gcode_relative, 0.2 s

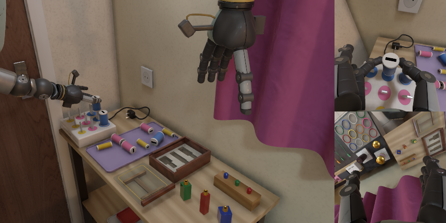R 529 -109 452, 0 0 -100, 0 100 0, 126, tips 0 -75 145, 23 74 147, 0 74 147, -23 74 147. L 283 575 146, 76 45 -46, 52 -86 1, 29, tips 0 25 144, 23 -80 144, 0 -21 146, -23 -82 144. Base. Camera 283 -573 673, 24 85 -47, 96 -27 0

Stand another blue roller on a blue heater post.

T2 G91 G1 X-0.5 Y-0.4 Z-4.3 A0.0 B0.0 C0.0 S13.8
